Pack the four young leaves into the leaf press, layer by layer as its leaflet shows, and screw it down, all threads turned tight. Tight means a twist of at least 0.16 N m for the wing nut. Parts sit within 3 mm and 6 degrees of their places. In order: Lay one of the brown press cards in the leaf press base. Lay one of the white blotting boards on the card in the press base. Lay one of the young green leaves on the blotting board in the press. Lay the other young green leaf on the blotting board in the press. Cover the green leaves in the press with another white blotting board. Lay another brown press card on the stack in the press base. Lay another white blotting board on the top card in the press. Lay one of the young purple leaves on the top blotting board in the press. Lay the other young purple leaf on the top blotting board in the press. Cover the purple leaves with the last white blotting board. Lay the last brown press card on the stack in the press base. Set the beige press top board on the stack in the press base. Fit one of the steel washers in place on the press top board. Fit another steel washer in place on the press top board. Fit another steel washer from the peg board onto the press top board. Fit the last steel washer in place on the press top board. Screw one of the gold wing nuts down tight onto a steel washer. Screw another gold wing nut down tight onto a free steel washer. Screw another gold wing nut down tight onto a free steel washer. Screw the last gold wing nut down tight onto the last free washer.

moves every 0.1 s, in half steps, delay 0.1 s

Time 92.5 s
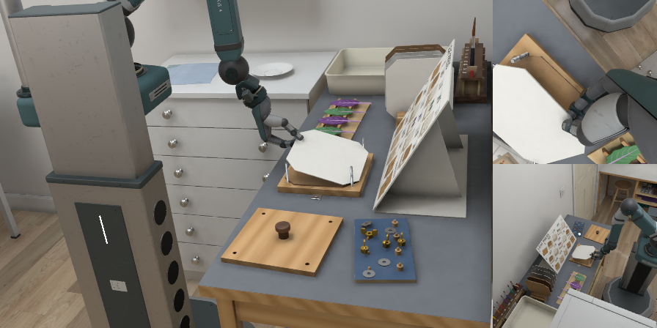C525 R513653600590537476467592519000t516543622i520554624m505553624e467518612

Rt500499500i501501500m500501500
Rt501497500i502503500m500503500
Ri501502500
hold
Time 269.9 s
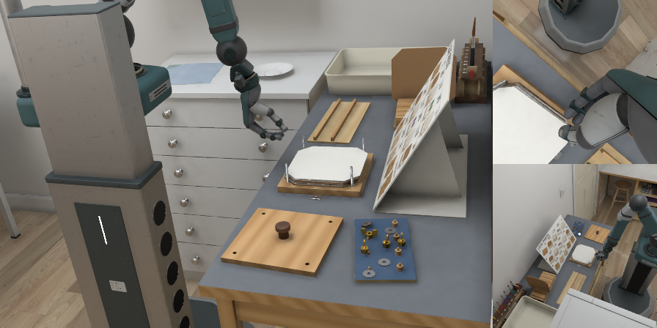C525 R503647604577558475448581527011t515534624i521560626m504560625e456508615

R500484500500500508500
hold
hold
hold
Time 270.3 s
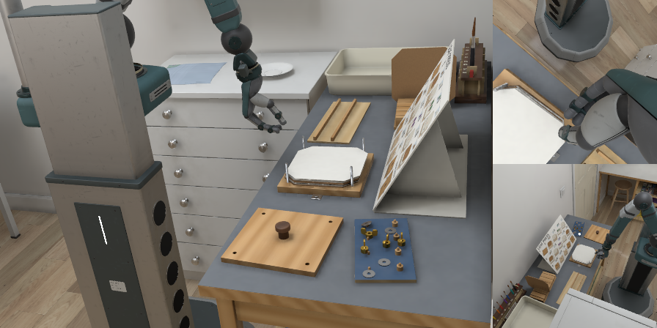C525 R502643604572565476441576528011t515534624i521560626m504560625e451504616

hold
R517496525501504486500t500499500i500501500m500501500
R534494549505508472500
R542492562509510466500
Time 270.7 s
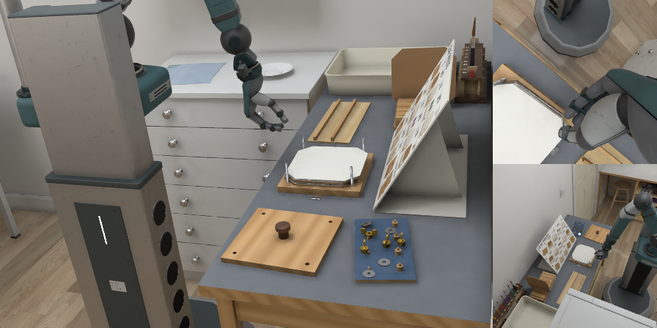C525 R504642607576560475447579530012t515533624i521560626m504560625e451504616

R540490563513510465500
R540490561515510465500
R540492563517510465500
R540492563519510467500
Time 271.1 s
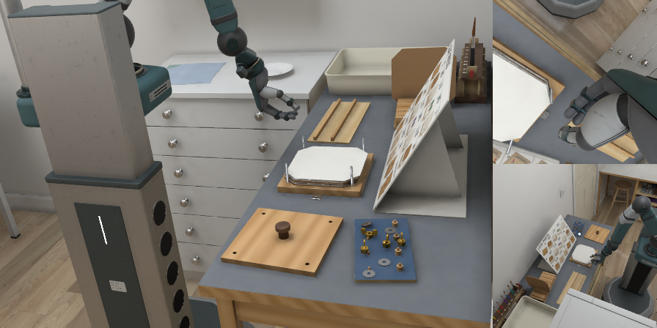C525 R514639618586543473470586540013t515533624i521561626m504561625e453506622

R538492561521508469500
R538490561523508469500
R538490561525508471500
R538492559527508473500
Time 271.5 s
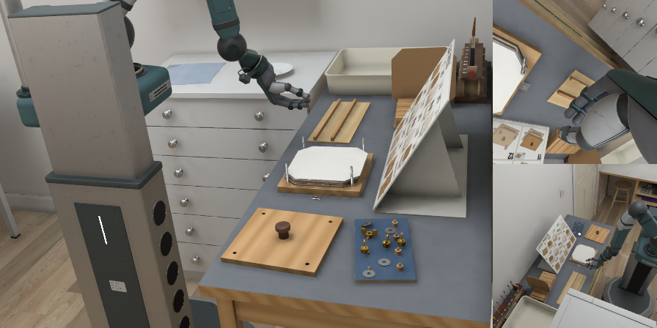C525 R522637630592527473491583554013t515533624i521561626m504561625e458510628

R538492557527506473500
R538490557529506473500
R536492557529504475500
R536492555529504477500
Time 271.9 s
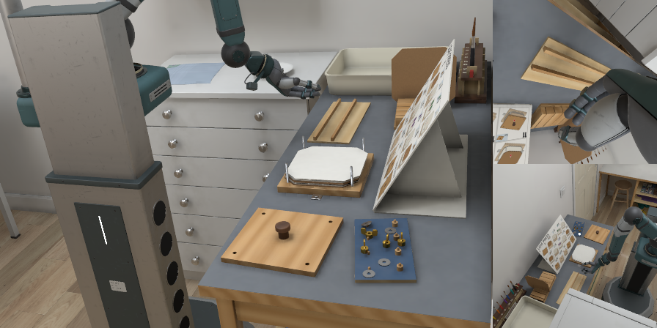C525 R530635641595516472509571570013t515533624i521561626m504561625e464515634

R536492555529502477500
R534490553531502479500
R534490553531502479500
R534492553533500481500
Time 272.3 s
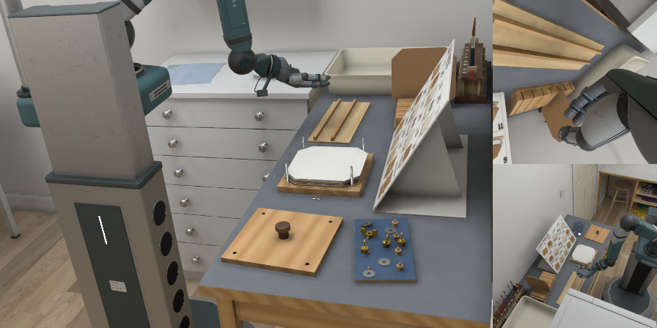C525 R538633651596507472521552583013t515533624i521561626m504561625e469522639

R536492553533500481500
R536492551533498481500
R534490551531498481500
R536492555531496483500
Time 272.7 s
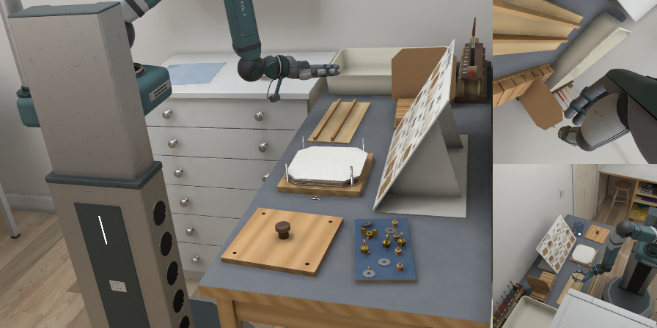C525 R546631661596500472526528592013t515533624i521561626m504561625e473530644

R540496559531494483500
R549506570529492485500
R557516580524492489500
R565528578514492493500
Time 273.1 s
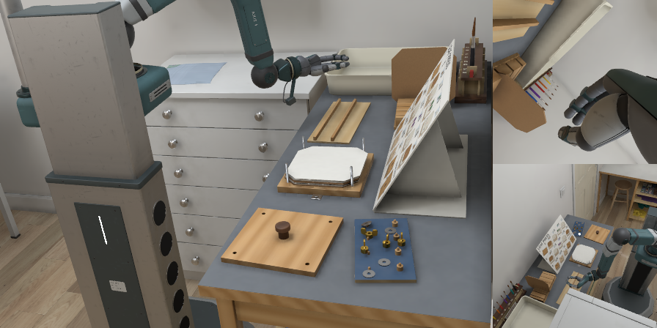C525 R554630672597496475525506597013t515533624i521561626m504561625e477540650

R568538563
R571546535
R568544509500504502500
R544530496
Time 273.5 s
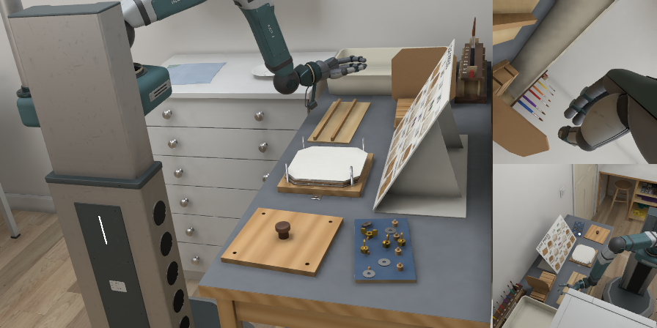C525 R571638684597494477523499597013t515533624i521561626m504561625e481554654

R516512497
hold
hold
hold
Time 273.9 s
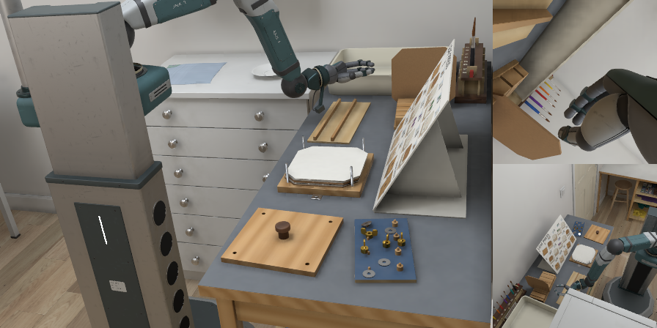C525 R574641683597495476524499597013t515533624i521561626m504561625e483559653

hold
hold
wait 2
R526500497500502500500
R552500492500504500500
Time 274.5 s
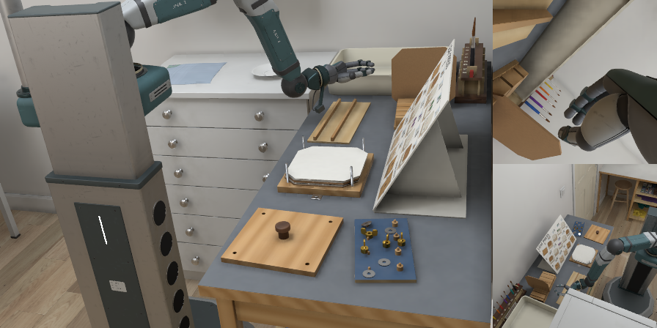C525 R575641683597495476524499597013t515533624i521561626m504561625e483559653

R562500488500506500500
R558500488500506500500
R552498488
R542500490500504500500
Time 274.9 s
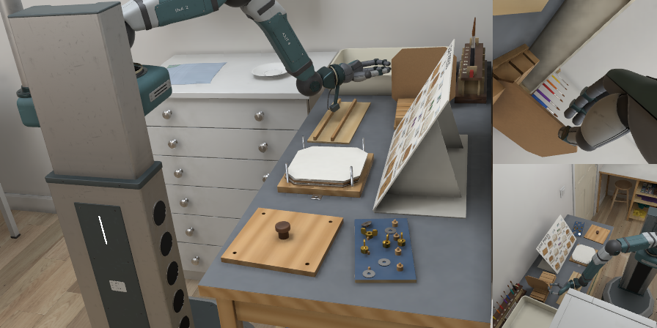C525 R587641681596494472528499596013t515533624i521561626m504561625e485564651

R526500495
hold
hold
Rt500504500i500496500m500496500
Rt501508498i500494498m500497499
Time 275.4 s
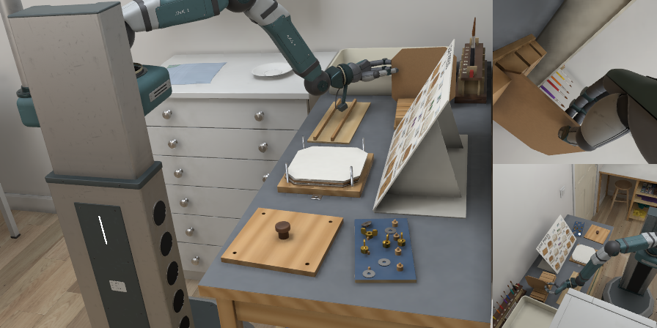C525 R592641680596494471529499596013t515533624i521561626m504561625e486567650

Rt500503500i500497500m500497500
Rt501508498i500494498m500497499
Rt501515494i499489496m500495498
Rt501517493i499488495m500494497
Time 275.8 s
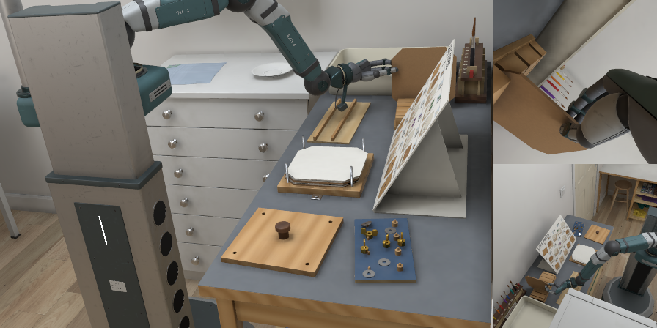C525 R591641680596494471529499596003t516538623i521556625m504557625e486567650

Rt502517493i499487495
Rt504527486i499480490m501491496
Rt504530483i499478488m501490495
Rt504532483i499477488m501489495
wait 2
Rt504531482
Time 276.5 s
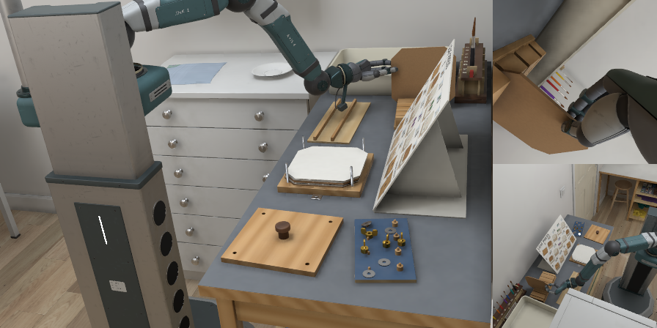C525 R591641680596494471529499596000t516541623i521554624m505555624e486567650

R500496498
R500474498
R498450500
R490436502
R476436505496498502500
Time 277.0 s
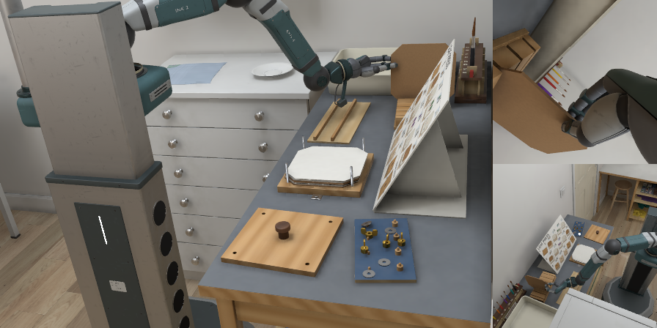C525 R591636680596494471529499596000t516542622i520554624m505555624e485562650

R448440512490496504500
R423446519484492507500
R409450521482490507500
R407452522480490507500
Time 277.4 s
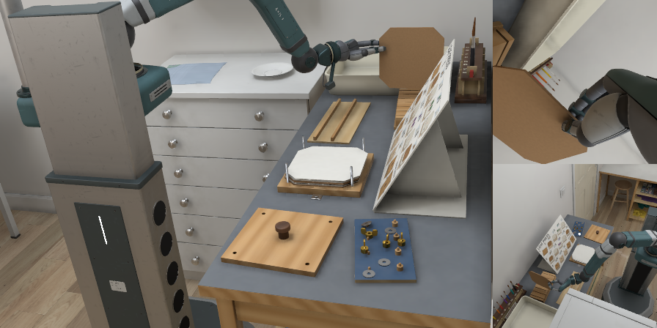C525 R581624683597496475525506597000t516542622i520554625m505555624e479545651

R407452522480490505500
R407452520480488505500
R406456510478488507500
R406460498474490509500
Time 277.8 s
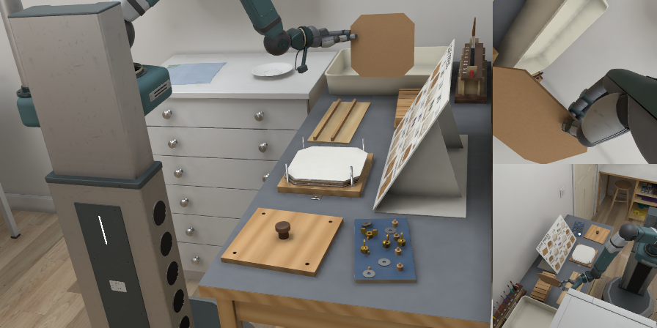C525 R564615687598496482518519597000t516542622i520554625m505555624e468527651

R419472473468492509500
R434486450466496509500t504530484i499476487m500489494
R451500430466500511500
R463508417464502513500
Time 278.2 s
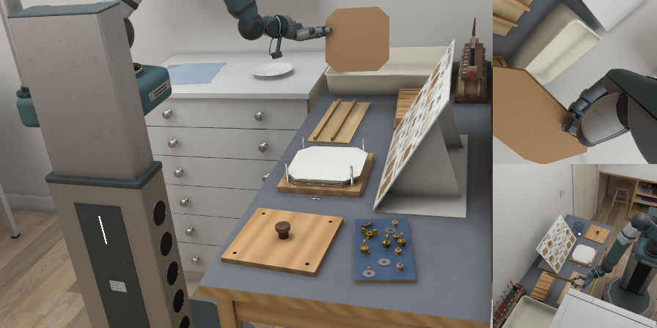C525 R544608684599500489510541591000t516542622i520554625m505555624e456513647

R467512411464504513500
R468512407467504515500
R468512405467504515500
R468512405467504517500
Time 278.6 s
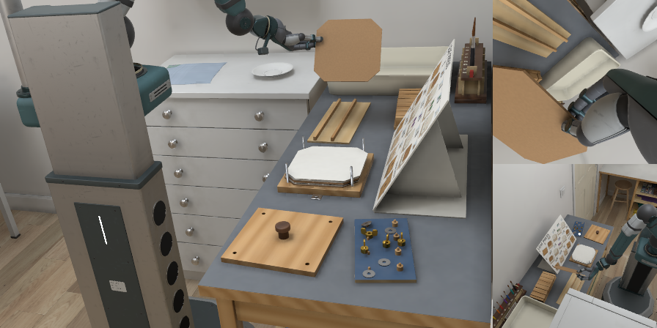C525 R536610667599507487506562578000t516542622i521554625m506555624e449505639

R466514405469504519500
R466512403469504521500
R468512401469502521500
R468512399471502523500
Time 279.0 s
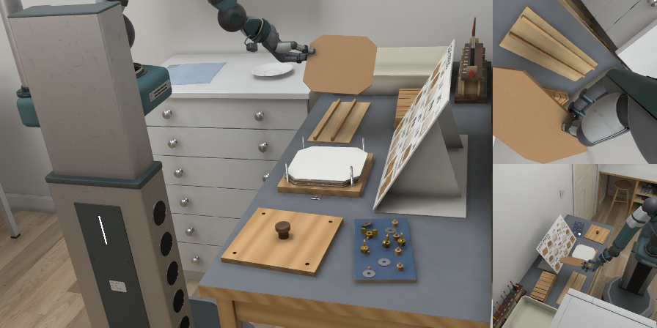C525 R529613648597516483498579562000t516542622i521554625m506555624e442500631

R466514397473502525500
R464512395473504527500
R464512393475504529500
R466512391479504531500
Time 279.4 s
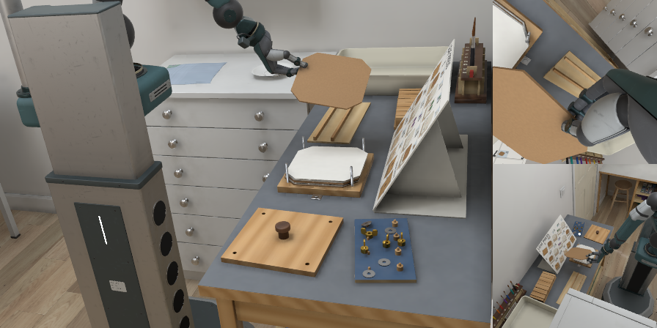C525 R522615631594526479487587547000t516542622i521554625m506555624e436497625

R466512391481504531500
R466512391483504531500
R464512391487504533500
R466510397491504532500
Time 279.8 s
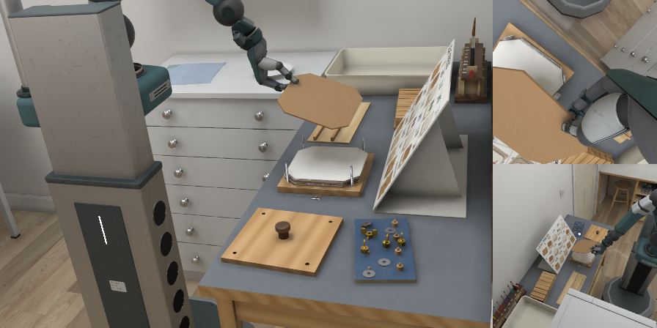C525 R513619608585544472466588534000t516542622i521554625m506555624e432496619

R477506429495502520500
Rt505530483m499488493
hold
hold
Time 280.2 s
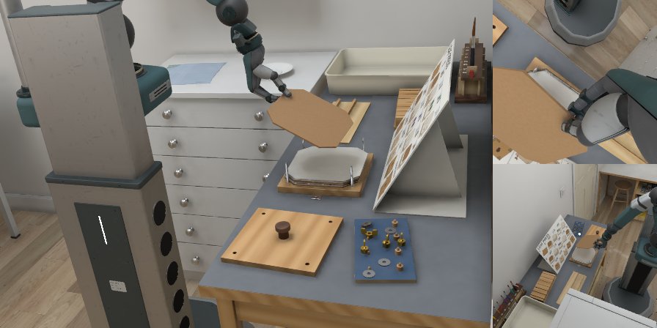C525 R508621595578554469454583530000t516542622i521554625m505555624e432496615

R500502494m501490494
hold
R504520504498498496500
R511556518496490488500
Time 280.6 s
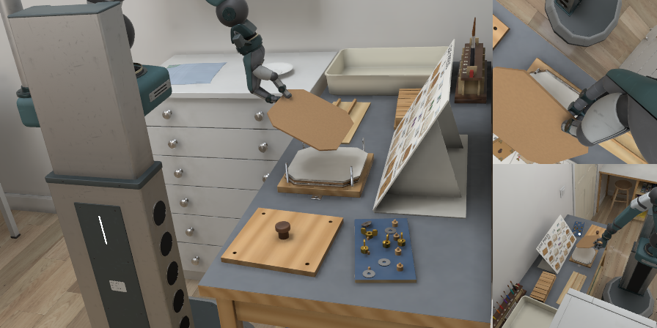C525 R508621594578554469454583530000t516542622i521554625m503554624e432496615

R515580525493486484500
R517580523493486484500
R513566518496490488500
R508550510498494492500t504529484
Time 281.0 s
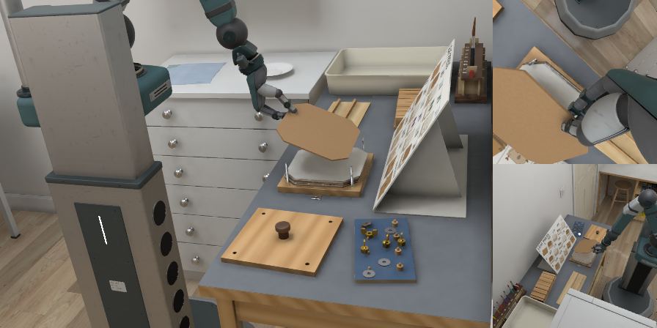C525 R511634598585546473460588524000t516542622i521554625m504554624e447502614

R508540504
R510536500
R508534500500500496500
R502532500498500490500
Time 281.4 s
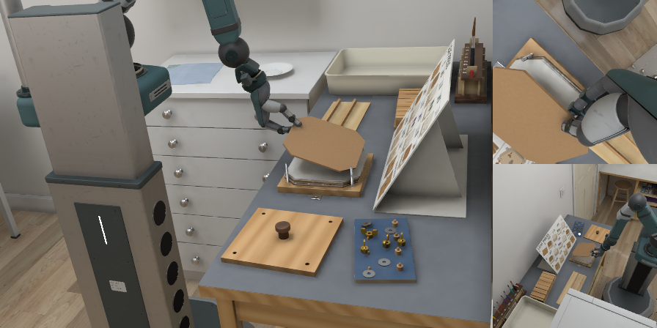C525 R513643599587543475462590522000t516542622i521554625m504554624e458509613

R494530502497500484500
R490530502497502480500
R492524502499502482500t502516493i499487494m501495497
Rt499500500i500499500m500499500
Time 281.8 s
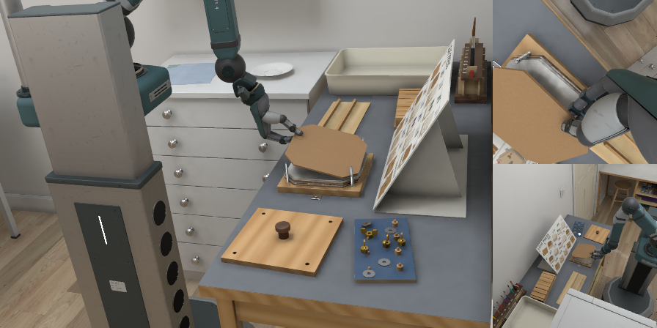C525 R513649599590535474470593521000t516542622i521554625m504554624e466517612

Rt500498500i500502500m500502500
Rt500497500i500503500m499503500
hold
hold
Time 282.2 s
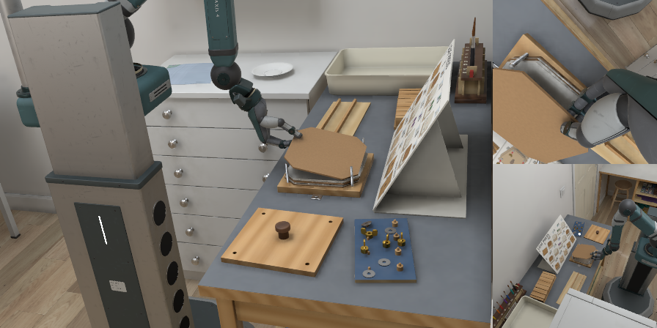C525 R513651599592530474475595521003t516539623i521557625m503557624e468519611

Ri500501500m500501500
hold
hold
hold
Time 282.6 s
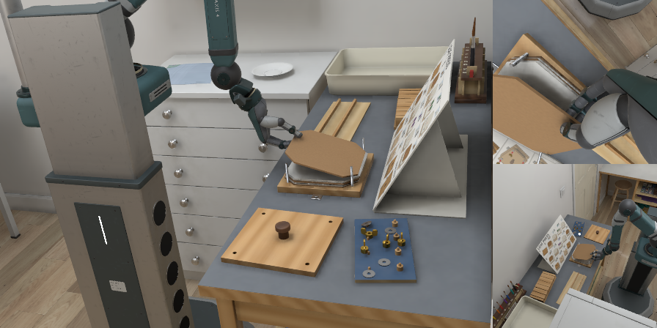C525 R513651599592530474475595521005t516538623i521558625m503559624e468519611

hold
R498512502500500504500
R498524502500500510500
R498530502500500512500
R496528502502500512500
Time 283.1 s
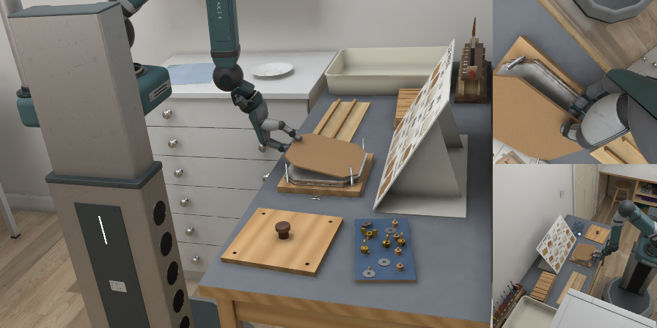C525 R512654599590534474471593521006t516538623i521558625m503559624e469520611

R488516504500500510500
R480504507500498508500
R476500509500498508500
R478496509502498508500
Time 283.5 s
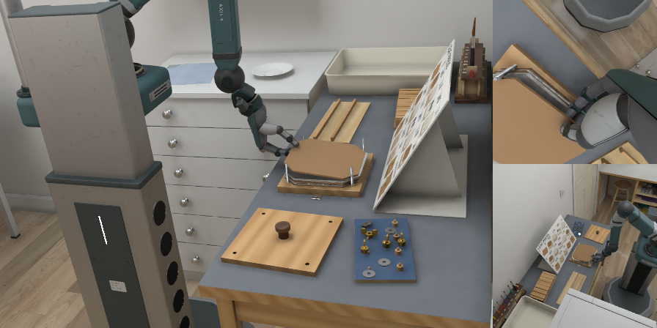C525 R509657600588540475465591522006t516538623i521558625m503559624e471522611

R478488507503500514500
R480478507503498522500t500499500m500499500
R484460507503498526500t500497501i500501500m501500500
R490444504503500528500t499496501m501501501
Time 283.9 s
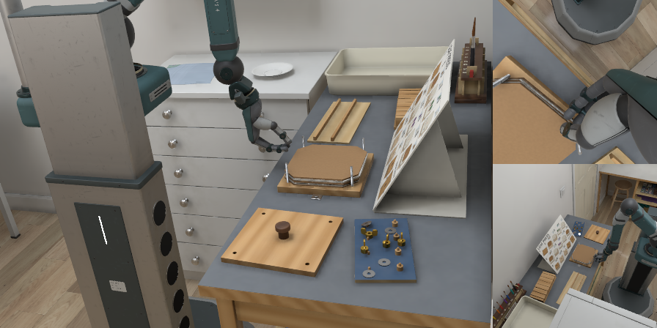C525 R505655602583550477454586523006t516538623i521558625m503558624e466517613

R494436502503500530500i500501500
R496438502503500528500
R498460500503500518500i500501500m500501500
R500484500
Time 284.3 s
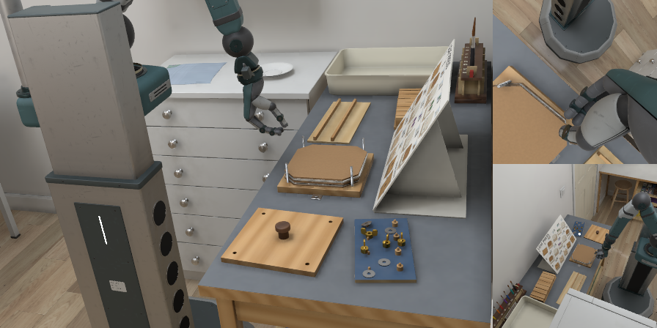C525 R503643603572566478439575525010t515534624i521559625m504559625e452505615

hold
hold
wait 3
R502500498
hold
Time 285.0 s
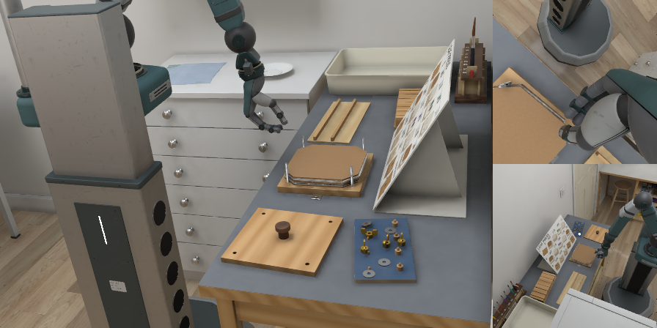C525 R503642603571567478438574525011t515534624i521560625m504560625e450504615

hold
hold
B496500500
B485500500
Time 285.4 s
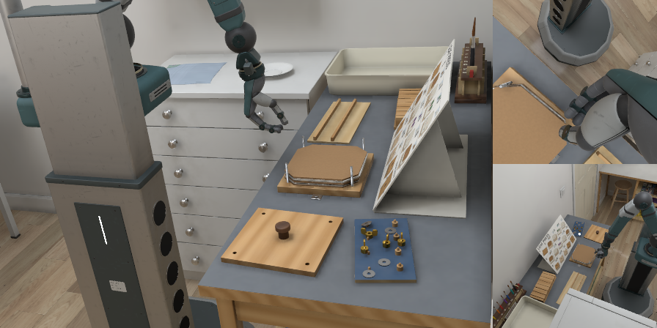C525 R503642603571567478438574525011t515534624i521560625m504560625e451504615

B469500500
B455500500
B446500500
B442500500
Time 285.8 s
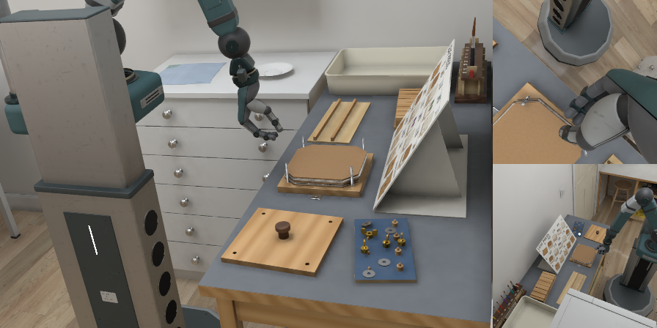C525 R498642590571567478438574525011t515534624i521560625m504560625e447504604

B445500500
B454500499
B467500499
B483500500
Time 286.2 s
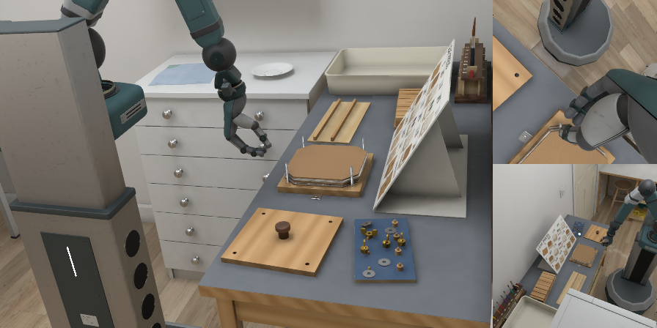C525 R491642569571567478438574525011t515534624i521560625m504560625e439504584

hold
hold
hold
hold
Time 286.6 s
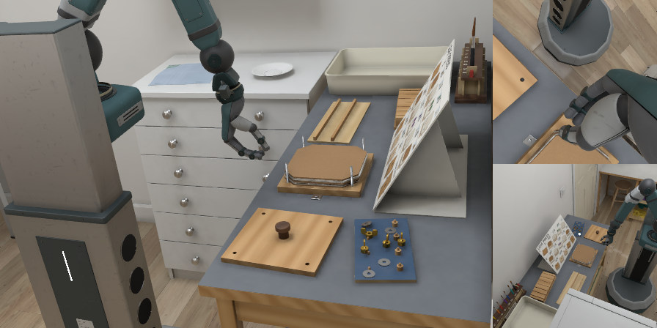C525 R490642568571567478438574525011t515534624i521560625m504560625e438504580

hold
hold
R504500488504528496500t500494500i500505500m500505500
R507498474510556490500t500483500i500517500m500517500
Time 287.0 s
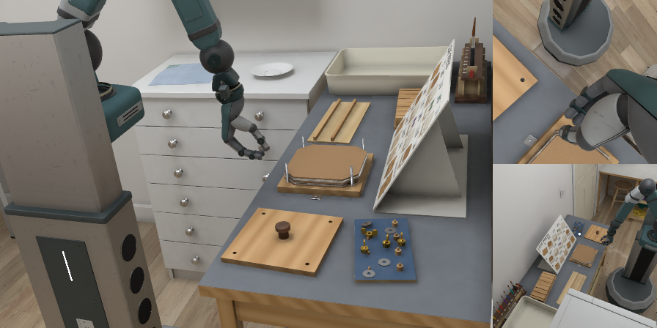C525 R490642567571567477438574526011t515534624i521560625m504560625e438504580

R509498468514570487500t500481500i500518500m500517500
R509500468514570487500m500513500
R509500468516570487500t500493500
R509498466516570487500
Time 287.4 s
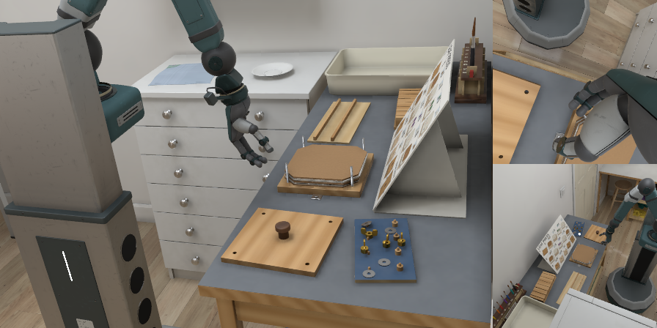C525 R491642561561565454462575554046t515517624i521578625m504577625e438505578

R509496466518570487500
R511498466518570487500
R513498465517570485500
R511496466519568485500
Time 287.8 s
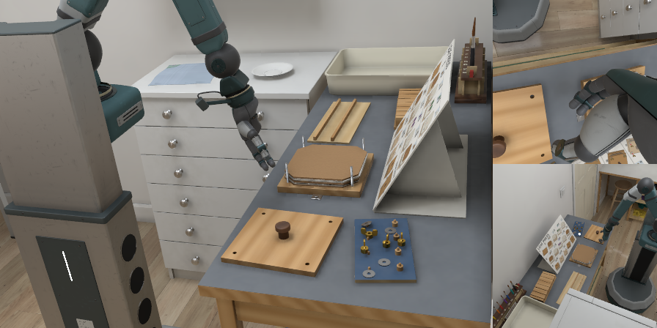C525 R493642552535567435507567574051t515514624i521579625m504579625e439506575

R509496466519568485500
R511496464519568483500
R511498462519568483500
R511496462521568483500
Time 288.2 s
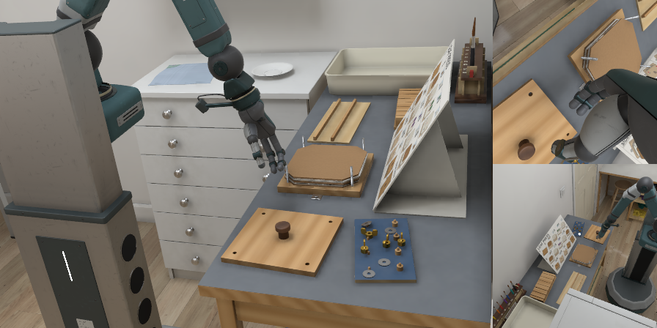C525 R494641545510574434550554568051t515514624i521579625m504579625e439507571

R511496462521568483500
R509496462521566481500
R508496460521566479500
R506496458521566479500
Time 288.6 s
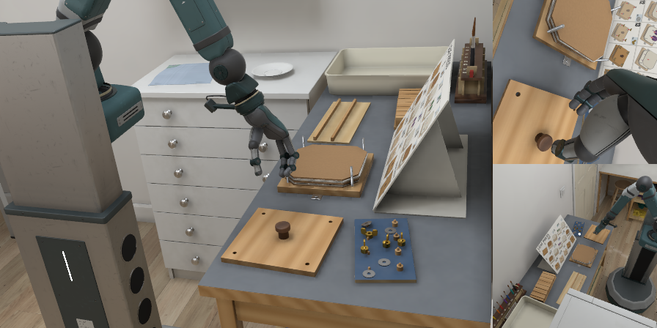C525 R495641537491584446583536542051t515514624i521579625m504579625e439507567

R506496458523566479500
R504496458523564479500
R504496458523564477500
R504496458523564475500
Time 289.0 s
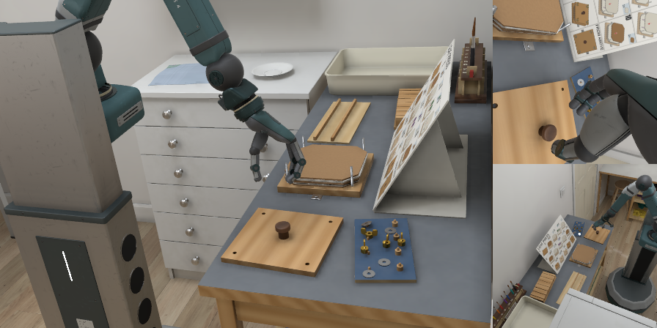C525 R496640529483593468598519503051t515514624i521579625m504579625e438508563

R502498458525564475500
R502500458525562475500
R500510460523558475500
R501526464521552477500
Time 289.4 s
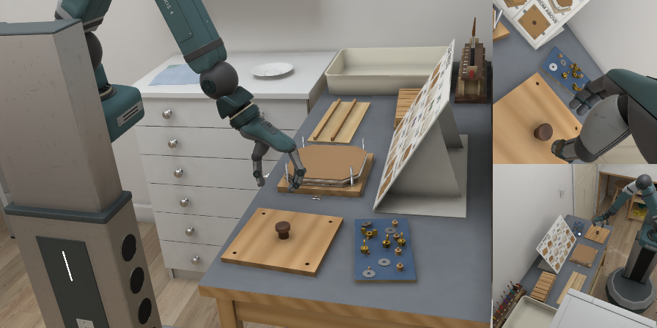C525 R498640522491599491592505461051t515514624i521579625m504579625e438509558

R499548476513532483500
R500560490
R498544498500502498500
R498518500
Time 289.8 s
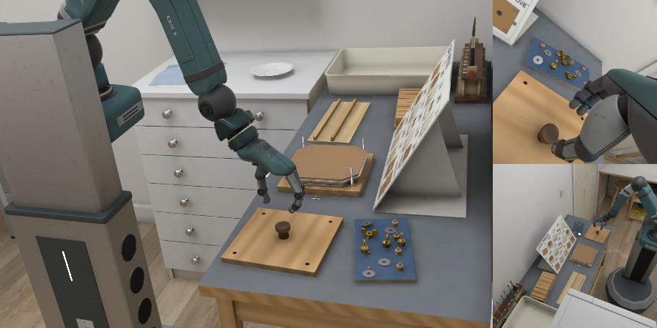C525 R498649518500600500583500444051t515514624i521579625m504579625e442516552

hold
hold
R500528500
R502552502
